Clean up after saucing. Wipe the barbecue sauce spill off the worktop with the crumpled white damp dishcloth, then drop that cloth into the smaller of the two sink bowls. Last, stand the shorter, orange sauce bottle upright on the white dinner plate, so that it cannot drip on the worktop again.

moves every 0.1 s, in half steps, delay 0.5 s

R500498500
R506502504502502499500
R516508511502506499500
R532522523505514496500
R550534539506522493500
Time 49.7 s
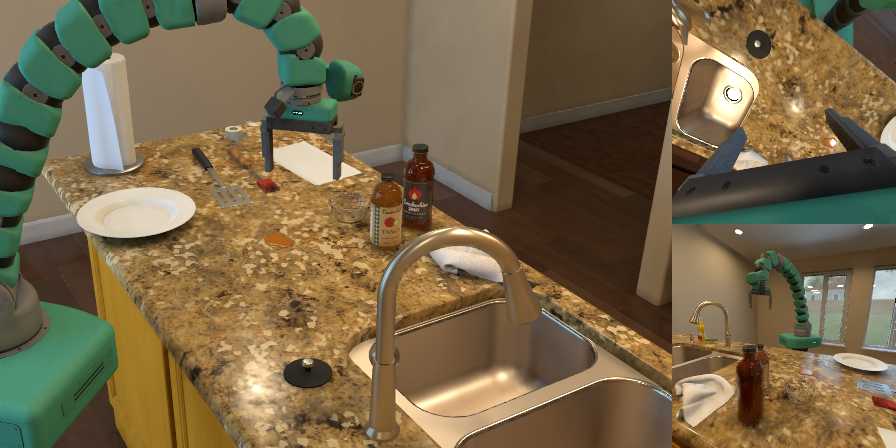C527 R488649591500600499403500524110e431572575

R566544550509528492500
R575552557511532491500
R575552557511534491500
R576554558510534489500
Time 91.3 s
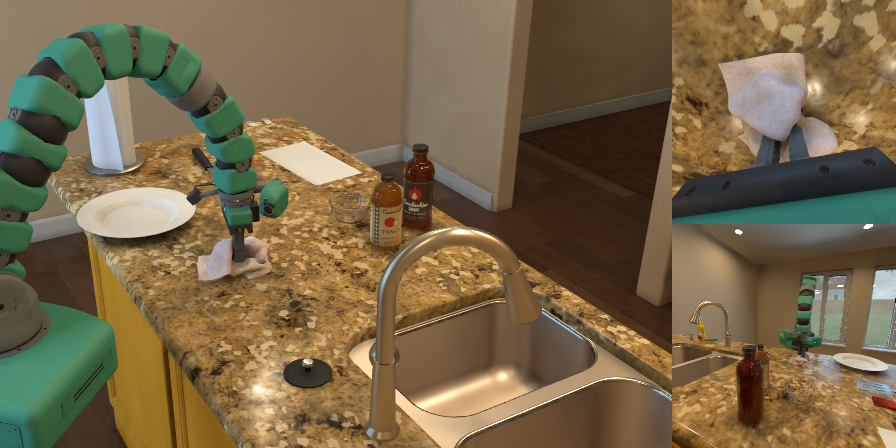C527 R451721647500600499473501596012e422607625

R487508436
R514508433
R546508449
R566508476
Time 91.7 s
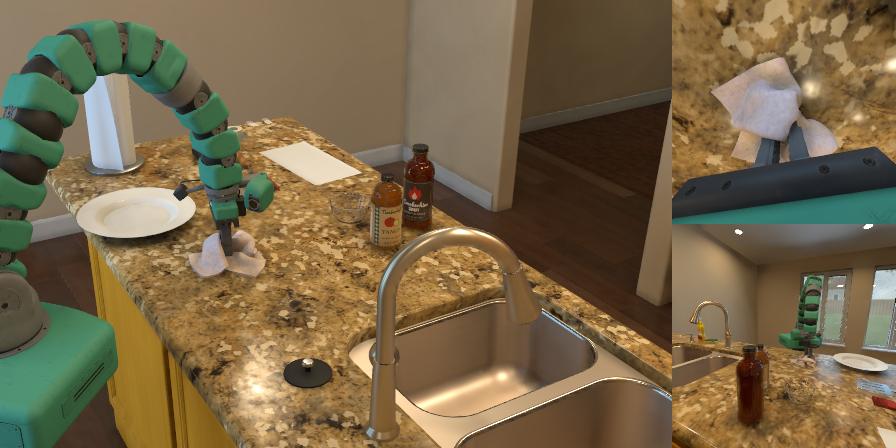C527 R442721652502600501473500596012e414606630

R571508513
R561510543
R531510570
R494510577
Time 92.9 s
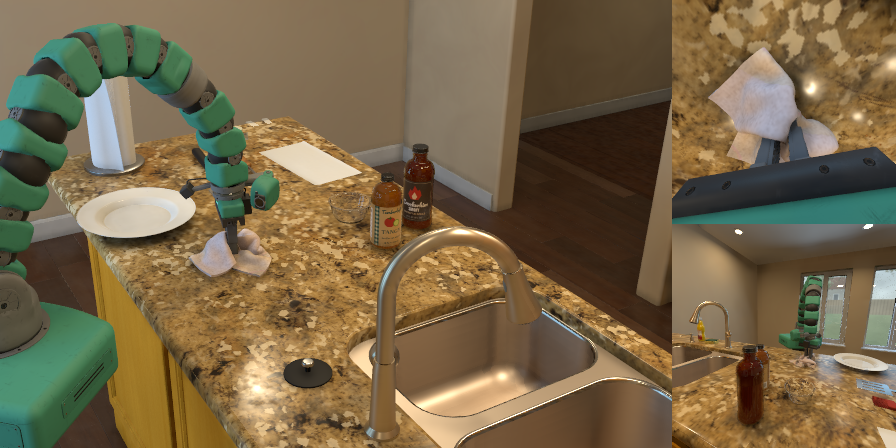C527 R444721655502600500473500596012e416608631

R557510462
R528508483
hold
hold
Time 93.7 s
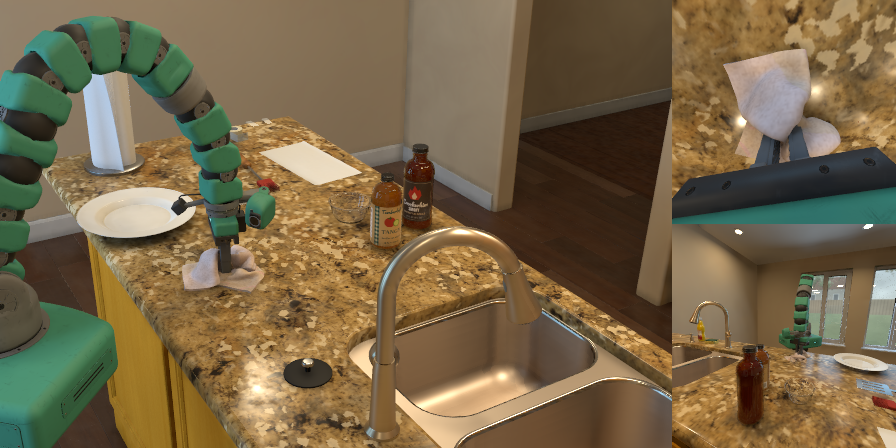C527 R445721635500600500473500596012e420603617

hold
hold
hold
hold
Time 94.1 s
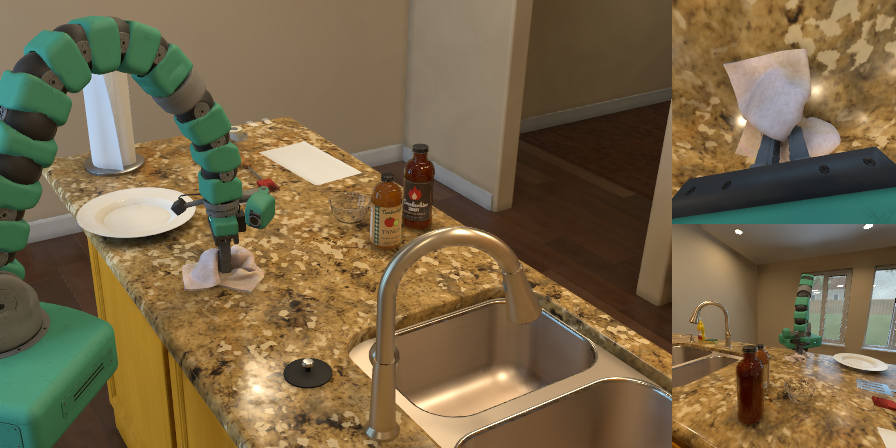C527 R445721635500600500473500596012e419603618

R504492498
R507480497
R509456496
R511430495
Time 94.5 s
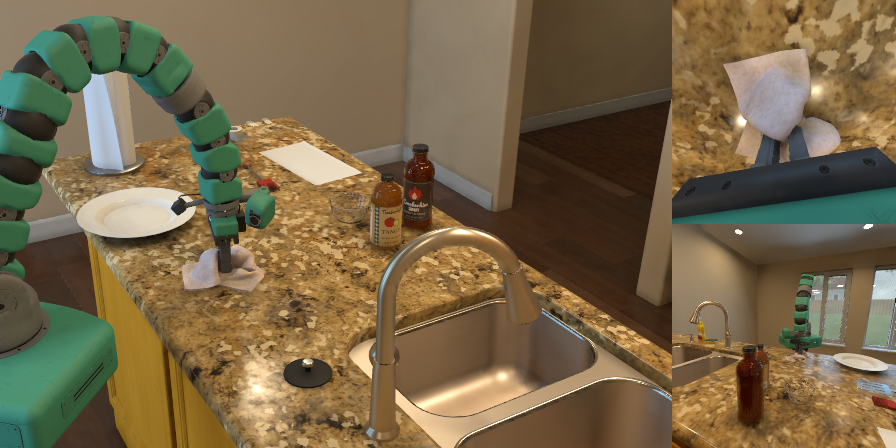C527 R445721635500600500473500596012e419603618

R510406493
R512398493
R515394494
R520398491
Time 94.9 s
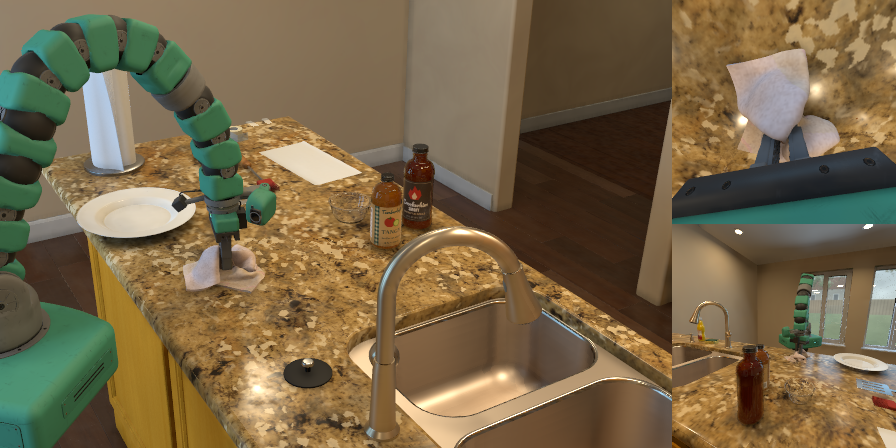C527 R446718635500600500473500596012e419602617

R535406485500500500500
R550416476501500497500
R573436468501500493500
R588458461501500488500
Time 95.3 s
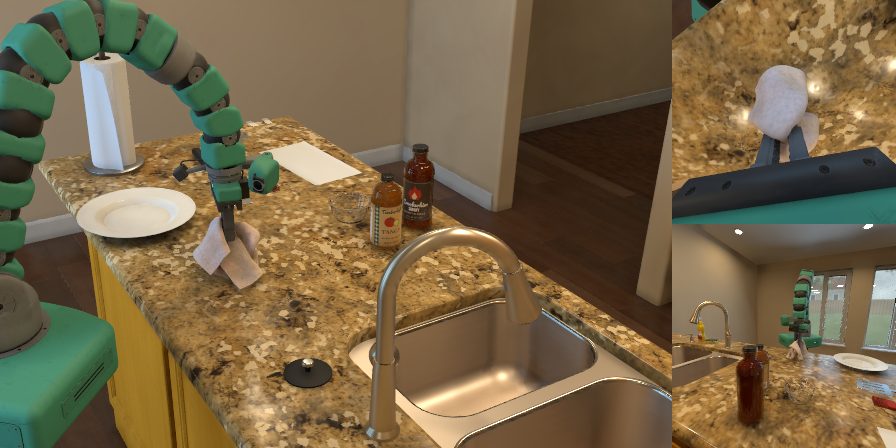C527 R448700634501600500473500596012e414591611

R597480457501502487500
R597490457502502484500
R592498460500500485500
R580500463501500487500
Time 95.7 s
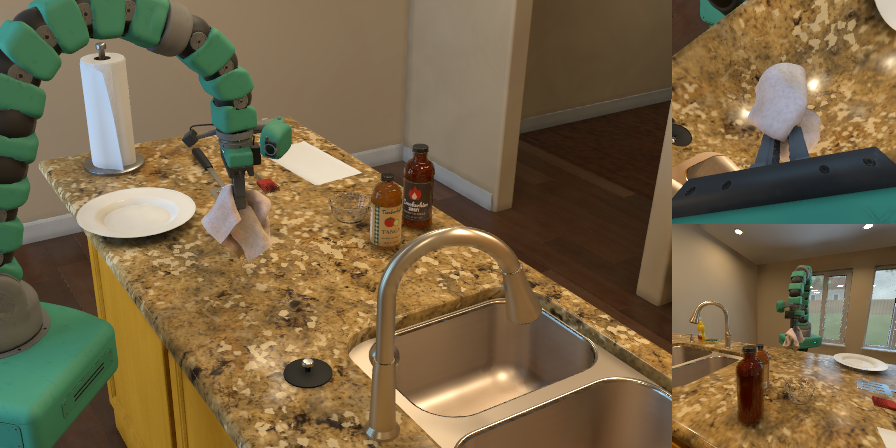C527 R456681630502600500473500596012e413582604

R560498472
R541496480501502493500
R522496490
hold
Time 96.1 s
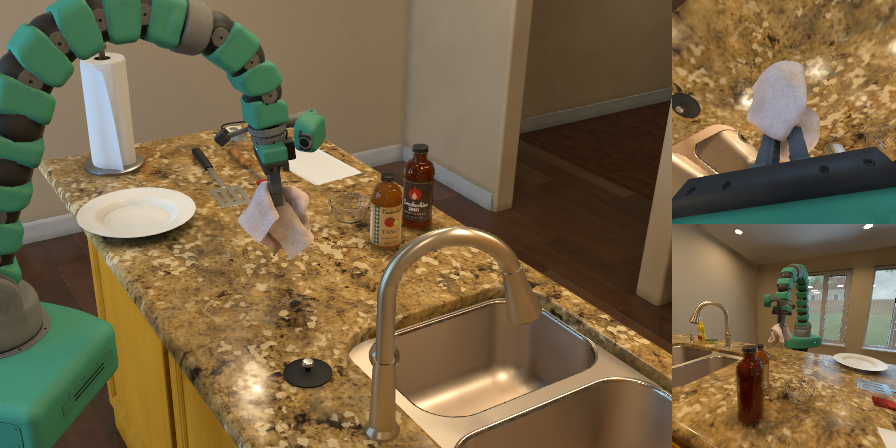C527 R476678622510599501473501596012e422581598

R500496500499500498500
hold
hold
hold
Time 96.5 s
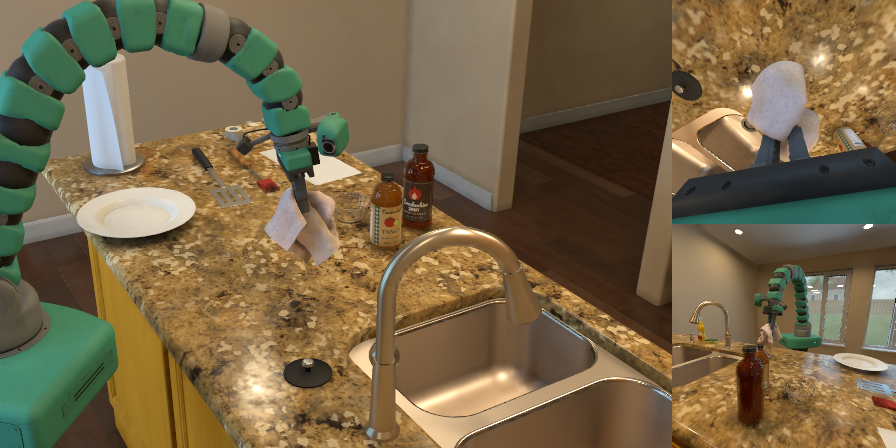C527 R487678617515599502473503596012e429583594

hold
hold
hold
hold
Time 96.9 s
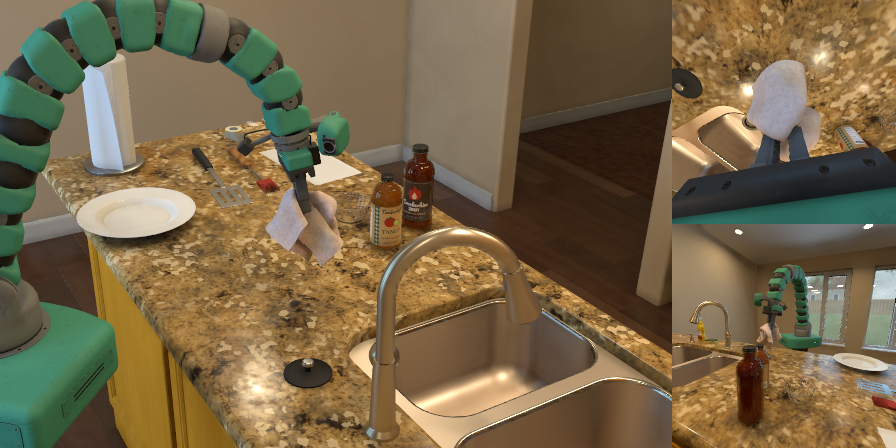C527 R487678617516599501473503596012e429583594

hold
hold
hold
hold
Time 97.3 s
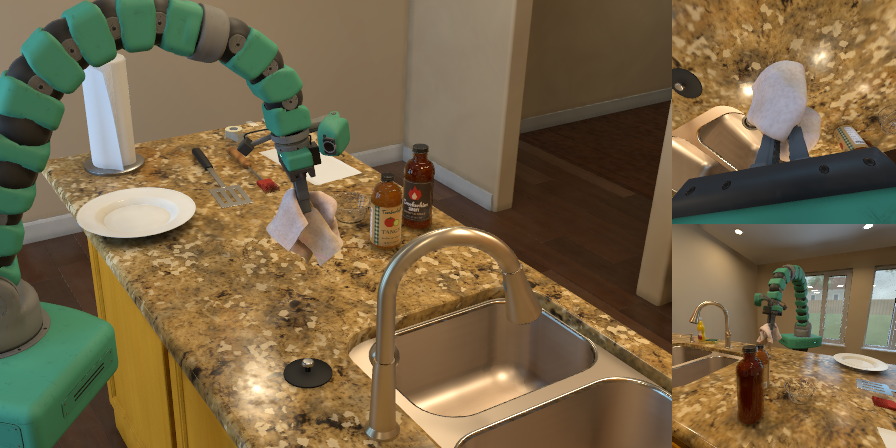C527 R487678617516599501473503596012e429583594

hold
hold
hold
hold
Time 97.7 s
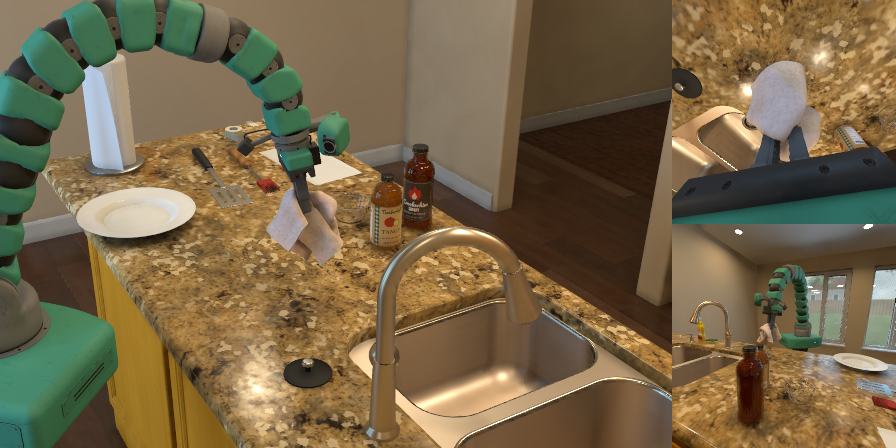C527 R487678617516599501473503596012e429583594

hold
hold
hold
hold
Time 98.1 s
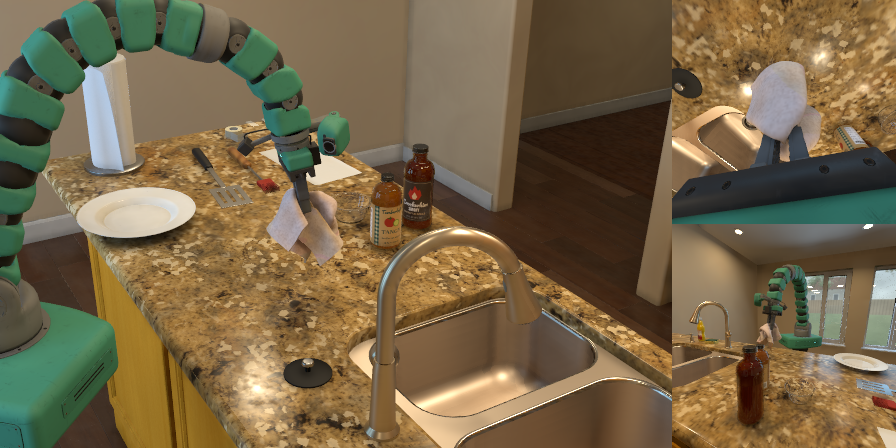C527 R487678617516599501473503596012e429583594

hold
R515498494501500497500
R533496486500500496500
R560496472501500493500
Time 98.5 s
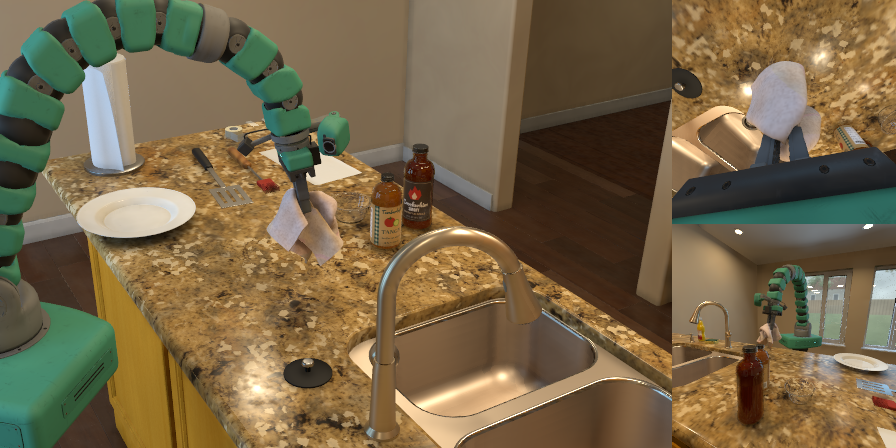C527 R487678617516599501473503596012e429583594

R580496463501500488500
R598498455503500486500
R606496453502502484500
R609496450501502482500
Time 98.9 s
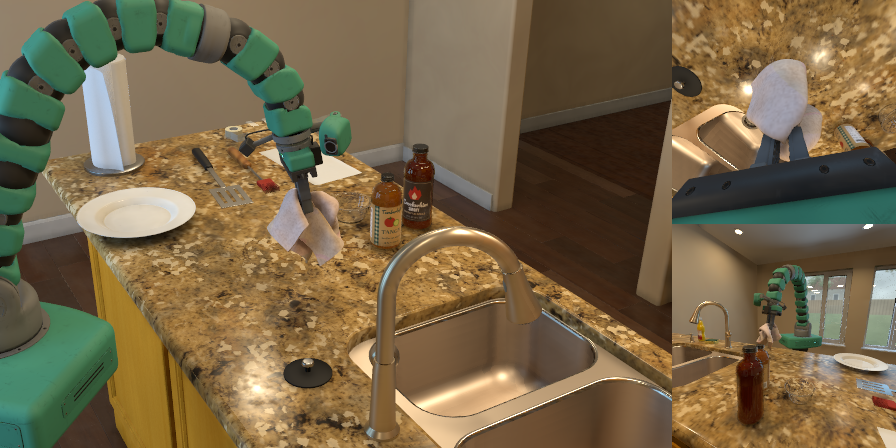C527 R489678616517599502473503596012e429584594

R607496451501500482500
R607496451501500482500
R607496451502502484500
R607494451501502482500
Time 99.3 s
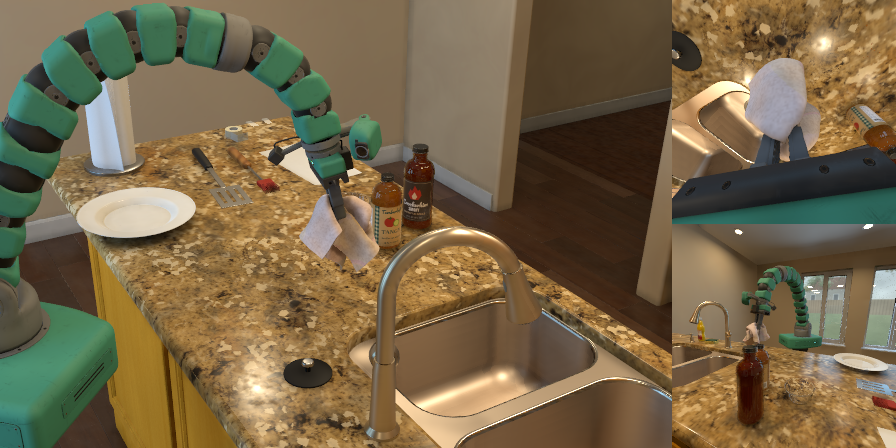C527 R506677609523597503473503596012e438587588

R607498451501500482500
R607498451501500482500
R609506450502502479500
R603520455501502478500
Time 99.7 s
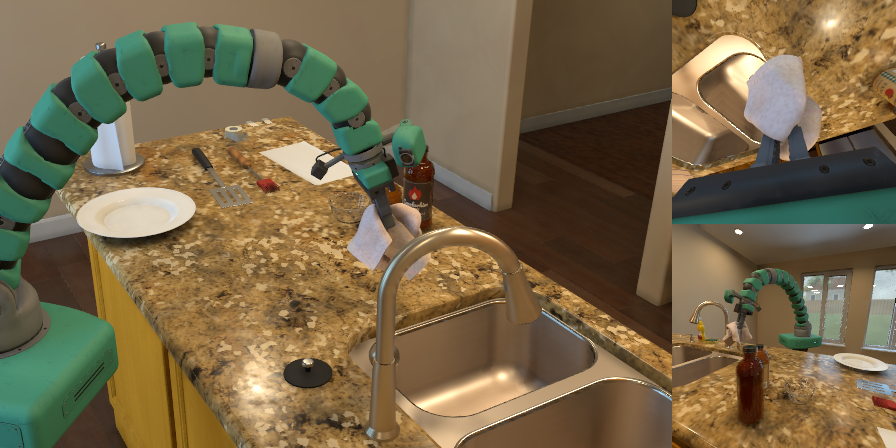C527 R528677599533594504473505596012e451593582

R596536456502502479500
R580560463500500489500
R559578470497500499500e557590480
R538596481498502505500e551592482
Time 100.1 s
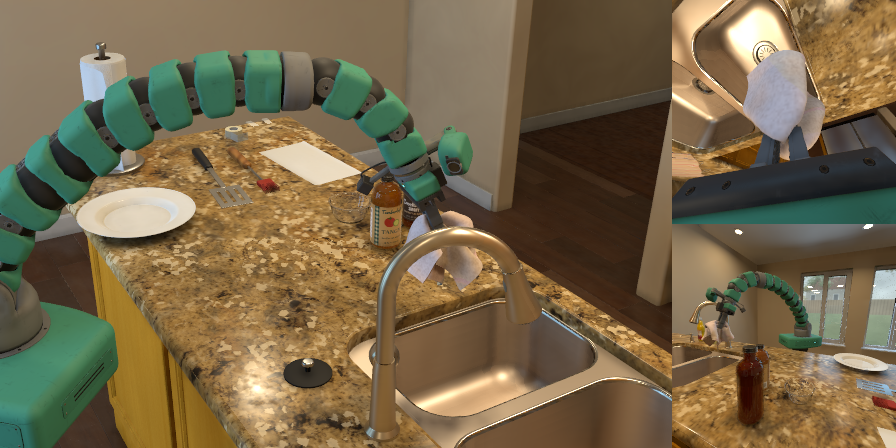C527 R551676589541591505474506596012e464603576

R520610487500500509500
R508616499500500509500
R501616497499500507500
R497608499499500507500
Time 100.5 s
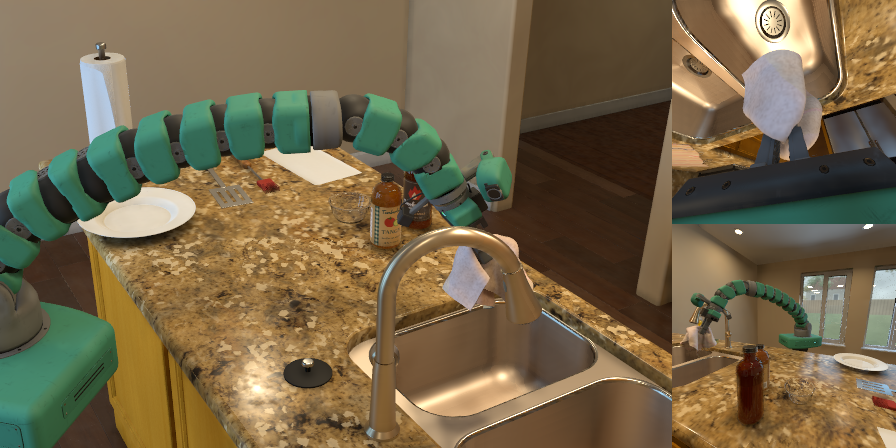C527 R569685582549587506474508596012e475619572

R496606500500500509500
R496582502499500507500
R496554500499500503540
R500524500500500500540
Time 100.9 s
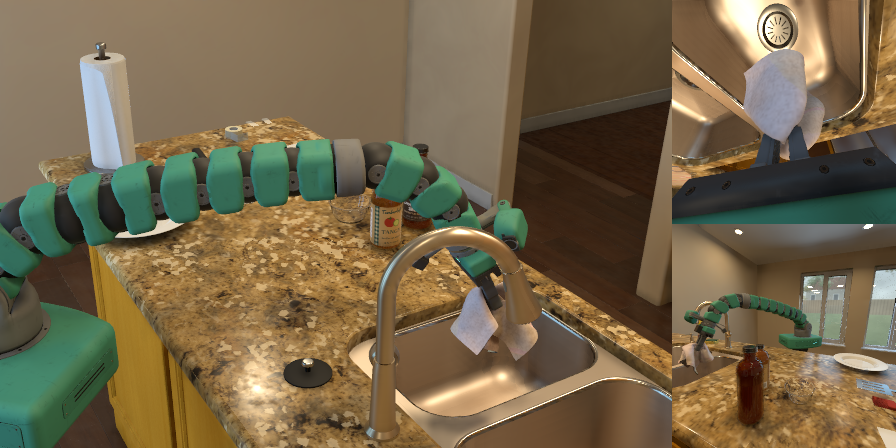C527 R573708579543590505474507596012e485638569

R500506500500500500540
R500498500500500500540
R498496501500500500540
R499498498500502500540
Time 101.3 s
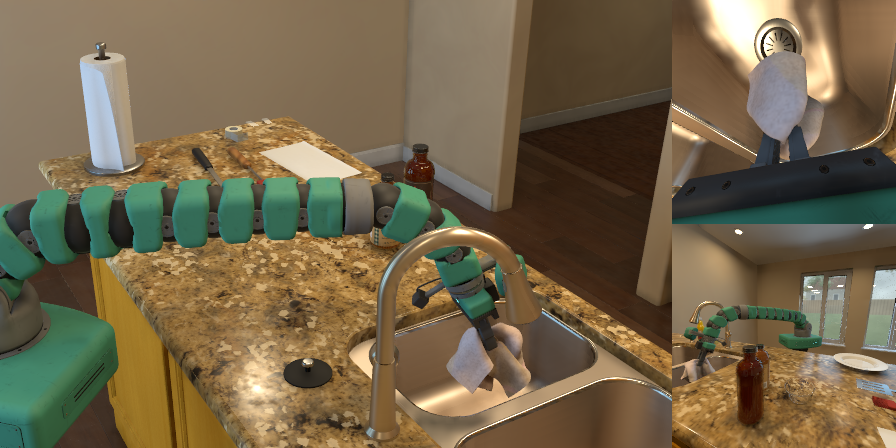C527 R572728579538593505474506596012e488654570

R500496500500500500534
R500498500500500500500
hold
hold
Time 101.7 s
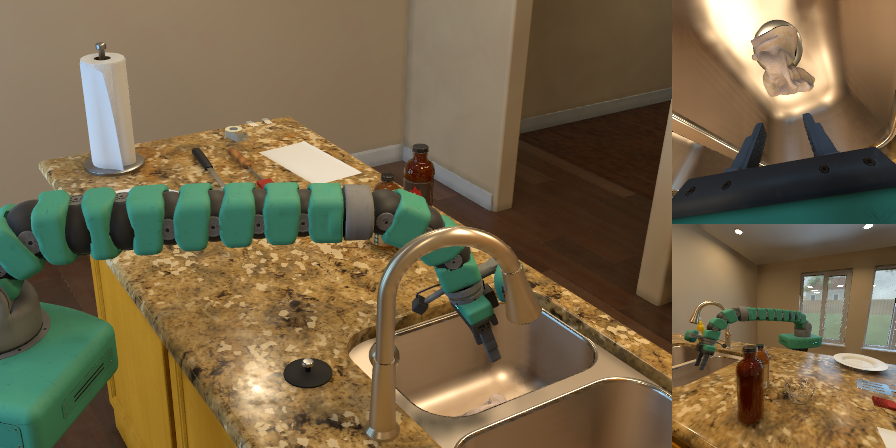C527 R572730579538593505473506596060e489657570

hold
hold
R498484501
R496466502
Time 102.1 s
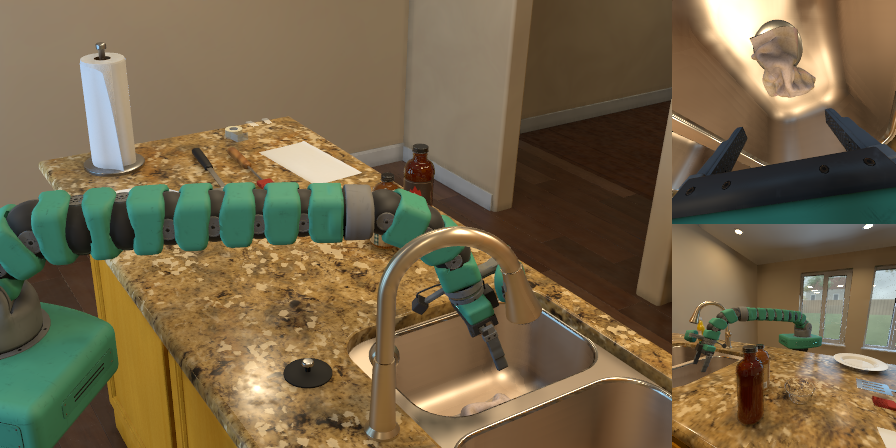C527 R572730579538593505474506596109e489657570

R493438503
R487418506
R482402510
R480398513
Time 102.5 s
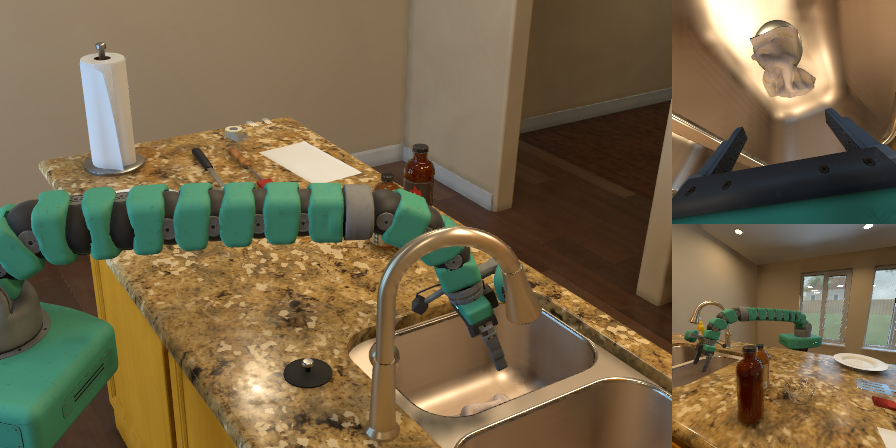C527 R572730579537593505474506596109e489657570

R474398525
R467404539
R461414556501492502500
R454432570503484501500
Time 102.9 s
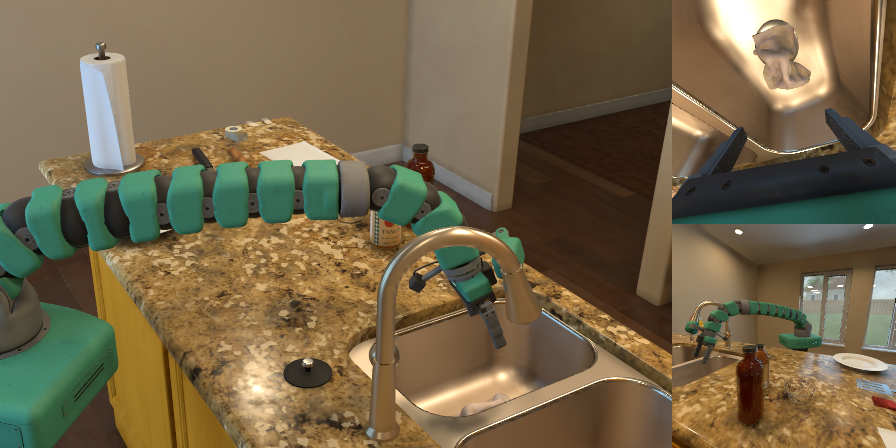C527 R570716580538592505474506596109e487647571

R451446583504480500500
R449458592504480500500
R448468595504480500500
R448470595504482500500
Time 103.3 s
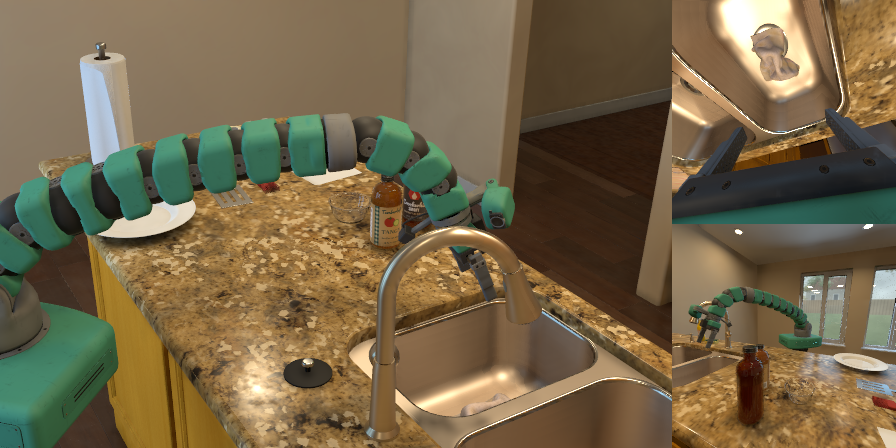C527 R565696587539592505474506596109e481630574

R446472596504482500500
R447472598503482501500
R446474596503480501500
R448478595504480500500
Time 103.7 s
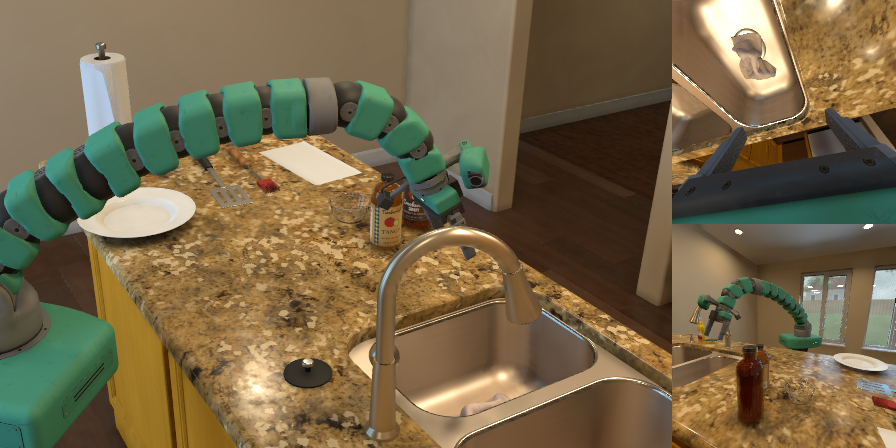C527 R555686604539591512461504592109e473616581

R446478596506478499500
R447480598506478499500
R449488599504482500500
R451496598502488499500
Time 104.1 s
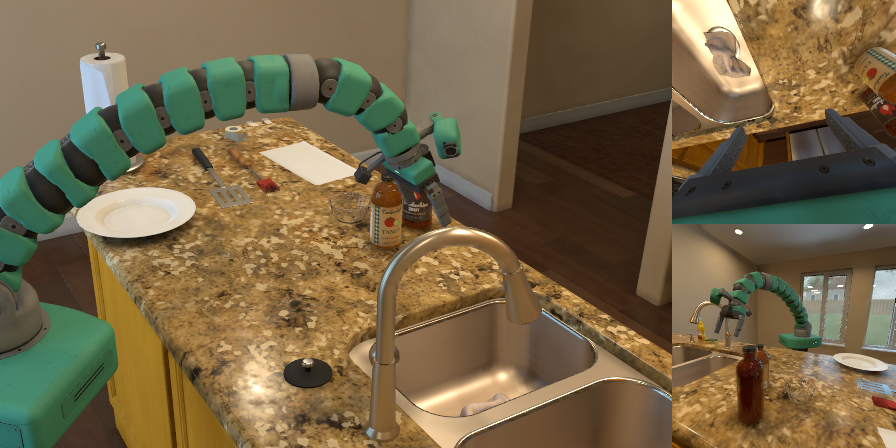C527 R544680624537591519449502586109e465609590

R457506591500490500500
R460508583500490500500
R472510560501492502500
R480506539
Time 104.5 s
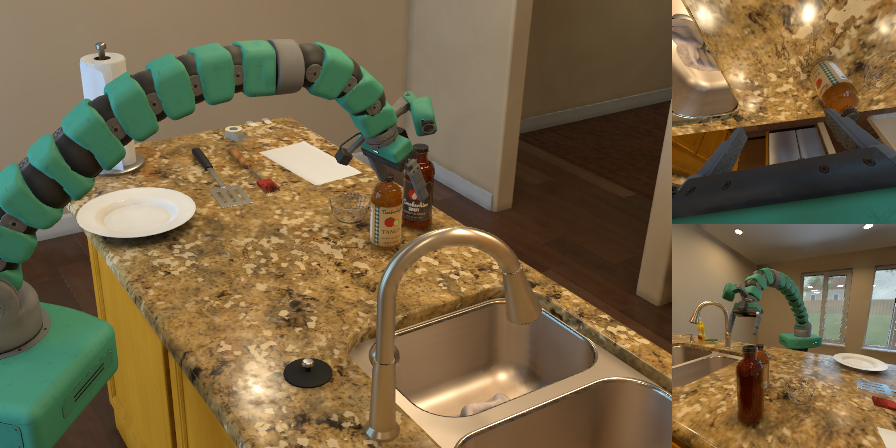C527 R533677644534590528437500578109e458605599

R492502517502498499500
hold
hold
hold
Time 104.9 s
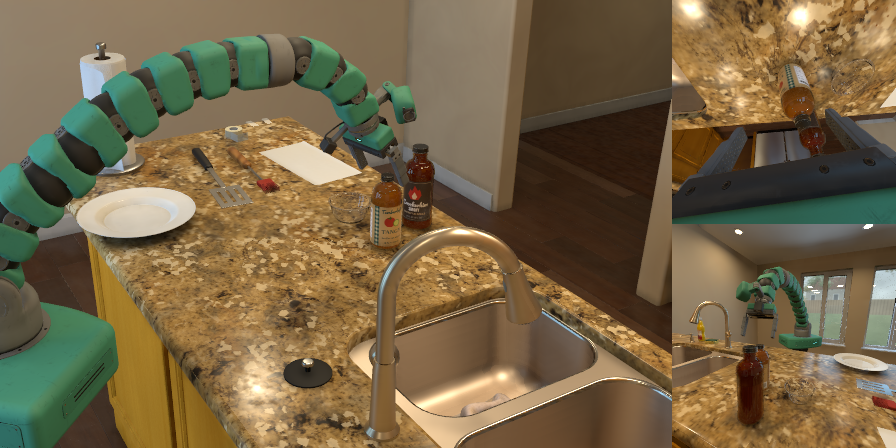C527 R524678663532590530431500573109e454606610

R501504502
R504514505
R509530511
R513542514
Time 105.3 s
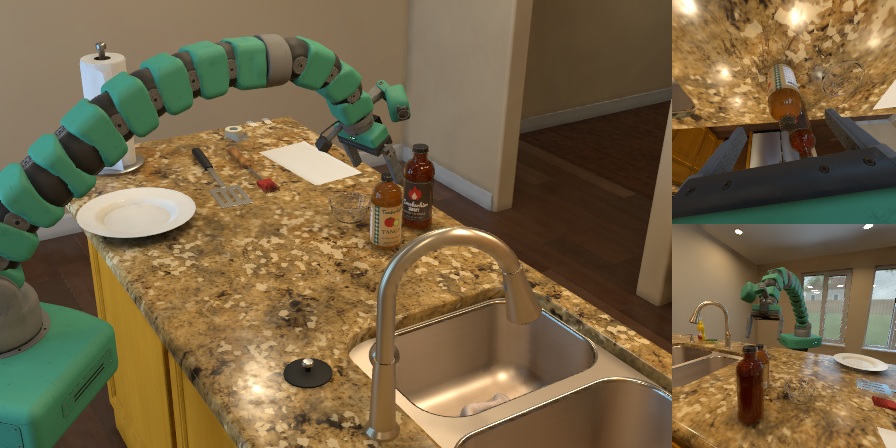C527 R523679666532590531430500572109e453607613

R514554518e525550511
R515556520
R516554517
R513544519
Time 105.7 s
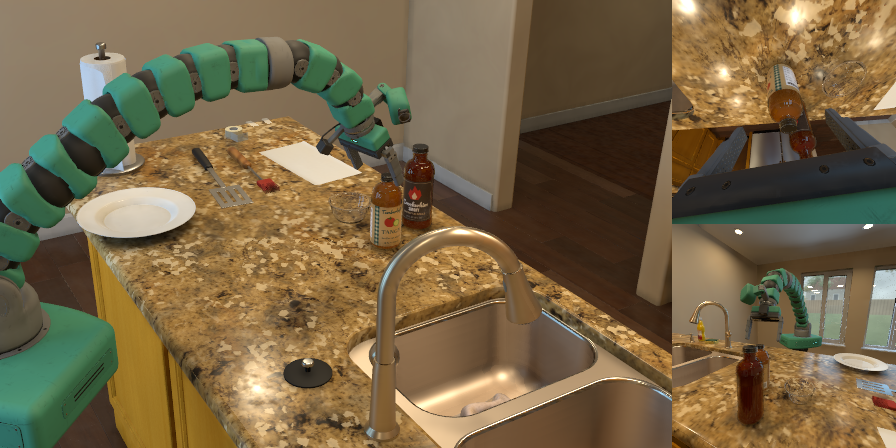C527 R523681667532590531430500572109e453608614

R509536511
R505522507
R502508504
R502500499500500500500
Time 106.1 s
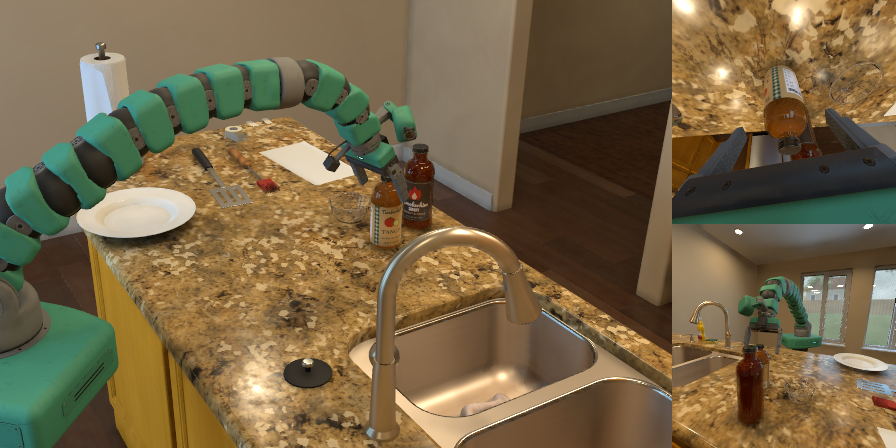C527 R527692671532590530430500572109e458618616

R500496500500500500460
R500498500500500500460
R497498499500500500460
R499498498500500500460
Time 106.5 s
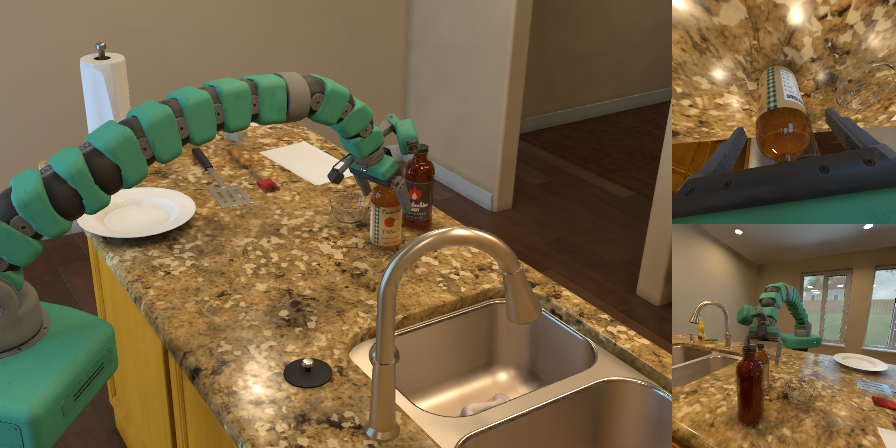C527 R528699673532590531430500572109e460625618

R499496498500500500460
R500496500500500500490
R499496498500500500490
R500496500500500500490
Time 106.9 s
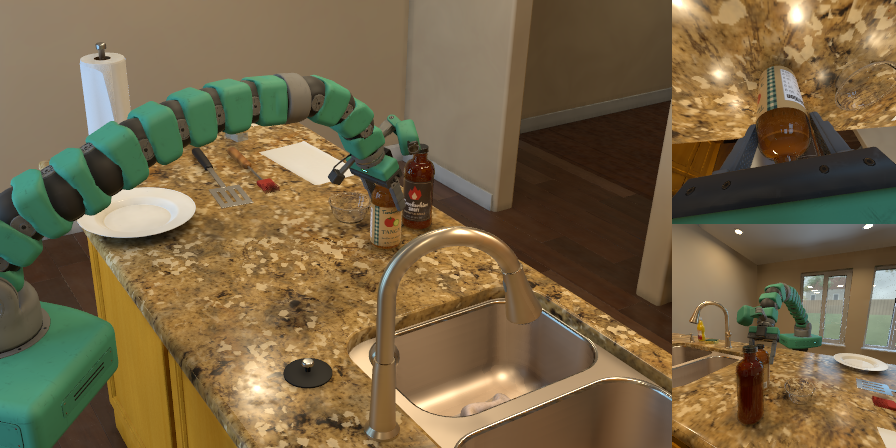C527 R529700674532590531430500572069e461626618

hold
hold
hold
hold
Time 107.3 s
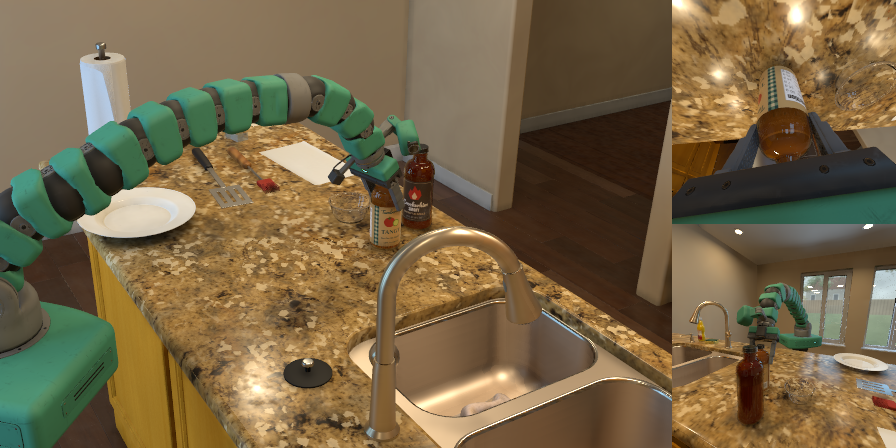C527 R529700673531590531430500572066e461626618

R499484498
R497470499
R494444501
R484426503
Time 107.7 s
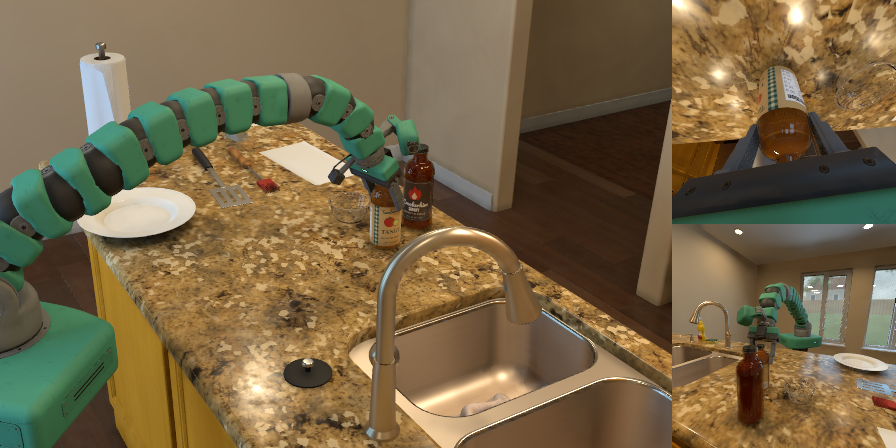C527 R529700674531590531430500572066e461626618

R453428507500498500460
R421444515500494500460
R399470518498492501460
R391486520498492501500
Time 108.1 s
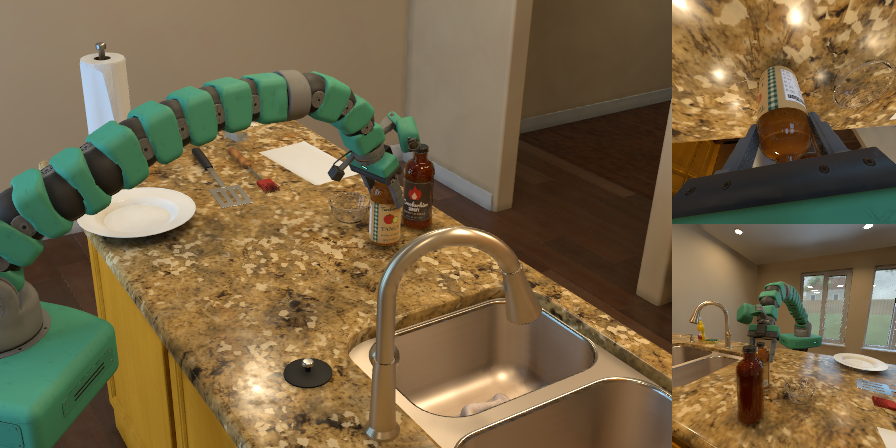C527 R528697674531590530430500572067e461625618

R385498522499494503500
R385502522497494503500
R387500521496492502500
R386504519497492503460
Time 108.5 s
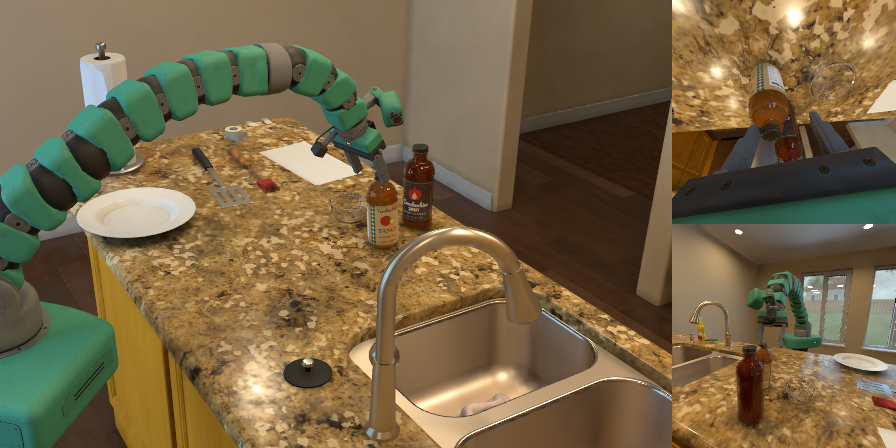C527 R517684676532589533429500570069e452612619

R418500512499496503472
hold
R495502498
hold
